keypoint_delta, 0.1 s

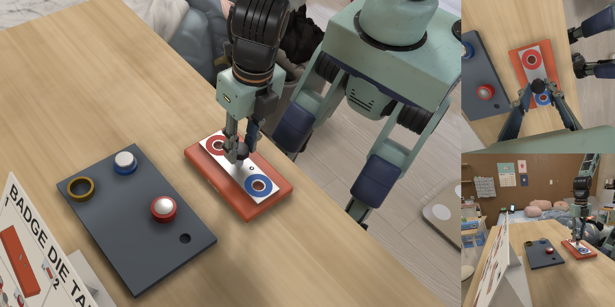R 71 663 539, 0 100 0, 79 0 62, 34. Camera 751, 6 78 62, 100 -8 0

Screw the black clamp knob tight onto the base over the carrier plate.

R501503498501500528503499476
